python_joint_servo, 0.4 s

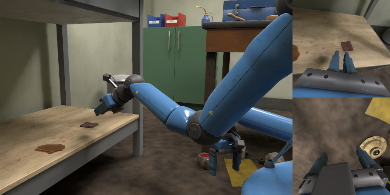R joints -41 18 85 0 -103 41, 432 90 157, 0 0 -100, 0 -100 0, 94. L joints 20 30 81 -12 -56 -166, 730 488 340, 70 44 -56, 53 -85 1, 17. Torso joints 16. Camera -259 666 590, 92 -35 -19, -36 -93 1
right.servo_j([-0.715, 0.316, 1.476, 0.000, -1.792, 0.714])
right.gripper.move(0.094)
left.servo_j([0.342, 0.524, 1.417, -0.213, -0.985, -2.894])
left.gripper.move(0.017)
torso.move(0.016)

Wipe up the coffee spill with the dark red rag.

left.servo_j([0.336, 0.642, 1.102, -0.220, -0.720, -2.886])
